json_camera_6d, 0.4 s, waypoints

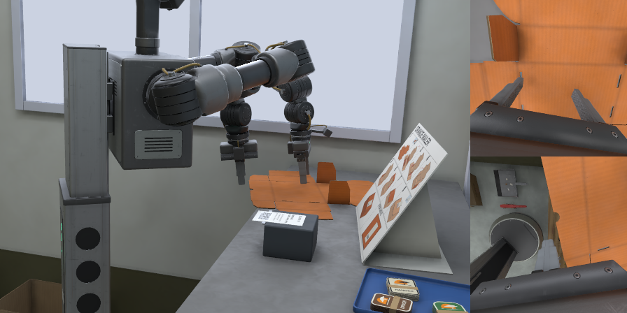R 20 73 1783, 8 96 25, 100 -8 -3, 0. L 225 61 1877, 11 97 21, -19 23 -95, 96. Base. Camera 500, 4 -98 -22
{"right": {"position": [0.020, 0.073, 1.783], "rotation": [0.011, -0.254, 0.967, 0.996, -0.078, -0.032], "gripper": 0.000}, "left": {"position": [0.225, 0.061, 1.877], "rotation": [0.975, -0.067, -0.212, -0.192, 0.230, -0.954], "gripper": 0.096}, "base": [0.000, 0.000, 0.000]}

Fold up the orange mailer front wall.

{"right": {"position": [0.019, 0.073, 1.784], "rotation": [0.011, -0.254, 0.967, 0.996, -0.078, -0.032], "gripper": 0.000}, "left": {"position": [0.224, 0.093, 1.853], "rotation": [0.971, -0.065, -0.228, -0.208, 0.228, -0.951], "gripper": 0.096}, "base": [0.000, 0.000, 0.000]}
